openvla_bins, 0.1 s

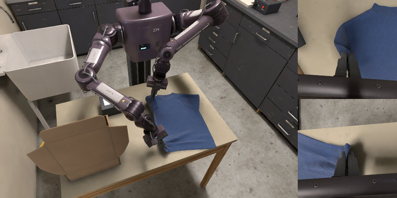R 78 246 1016, 49 70 52, -83 56 2, 3. L 24 -22 1172, -22 72 66, 97 14 17, 3. Base. Camera 1759, 0 -67 -74

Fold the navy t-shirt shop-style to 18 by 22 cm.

131 126 126 125 121 134 12 135 125 126 126 132 134 2 128 128 128
